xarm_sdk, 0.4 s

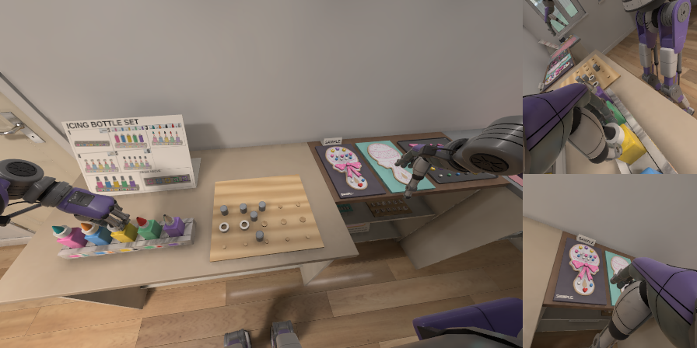R 332 -450 1062, 0 0 -100, 88 -48 0, 96, tips 15 -12 123, 21 106 124, 4 106 125, -13 107 122. L 380 383 940, 1 -1 -100, 16 99 -1, 26, tips 15 -24 124, 24 -66 125, 6 -65 125, -10 -43 56. Base. Camera 86 -12 1429, 65 -10 -75, -15 -99 0
right.set_servo_cartesian([332.3, -449.8, 1061.9, -179.8, -0.1, 61.2])
right.set_gripper_position(850)
right.move_thumb(15.0, -12.1, 123.1)
right.move_index(21.1, 105.7, 124.2)
right.move_middle(4.0, 106.3, 125.3)
right.move_ring(-12.5, 106.7, 121.6)
left.set_servo_cartesian([380.2, 382.8, 940.3, -179.5, 0.4, 170.5])
left.set_gripper_position(234)
left.move_thumb(14.5, -24.4, 124.4)
left.move_index(24.0, -66.3, 125.5)
left.move_middle(5.6, -65.3, 125.0)
left.move_ring(-10.3, -43.1, 56.0)
base.move(0.0, 0.0, 0.0)

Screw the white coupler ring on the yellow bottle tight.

right.set_servo_cartesian([332.2, -449.8, 1061.9, -179.8, -0.1, 61.2])
right.move_thumb(14.9, -12.0, 123.1)
left.set_servo_cartesian([379.8, 383.6, 939.8, -180.0, -0.3, 119.5])
left.set_gripper_position(106)
left.move_thumb(14.7, -38.3, 121.4)
left.move_index(22.8, -58.0, 123.4)
left.move_middle(5.5, -59.2, 122.9)
left.move_ring(-10.3, -43.2, 56.0)
